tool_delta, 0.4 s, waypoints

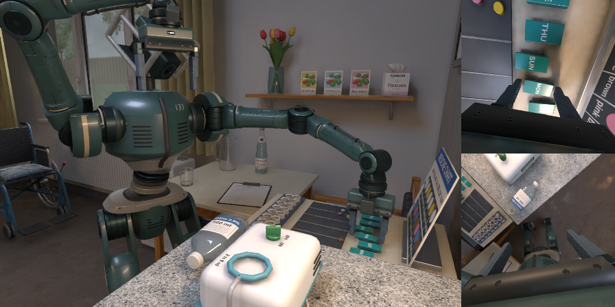R -138 2 693, 0 100 0, -83 0 -56, 110. L 378 408 761, 0 100 0, 80 0 -60, 66. Base. Camera 1287, 0 23 97, 100 0 0

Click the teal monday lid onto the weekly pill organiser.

R500500500 L500500500500500500478 B499500500
